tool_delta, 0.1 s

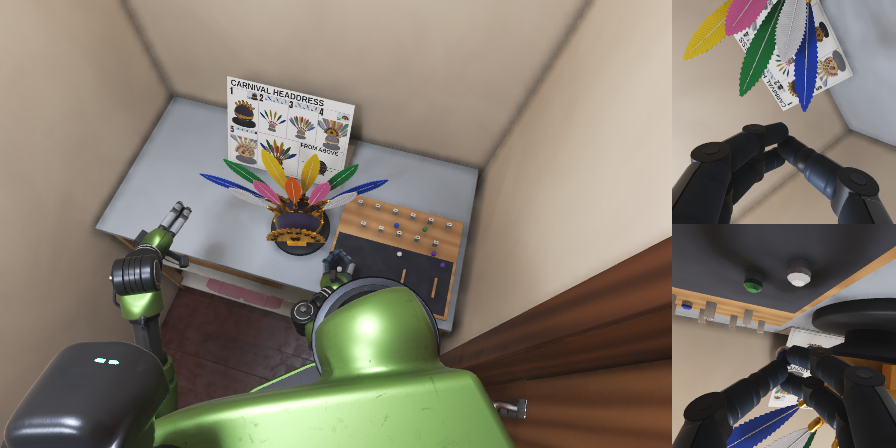R 14 1133 421, 10 40 91, -97 23 0, 0, tips 0 -6 144, 12 11 147, -12 3 145. L -377 873 441, 25 29 92, -65 76 -6, 0, tips 0 3 145, 12 -5 146, -12 -5 146. Base. Camera 2022, 0 91 42, 100 0 0

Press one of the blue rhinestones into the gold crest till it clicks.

R481537481497463489500t500507497i500491496m500498499 L562484547487531508500t500497499i500503499m500503499 B500500500
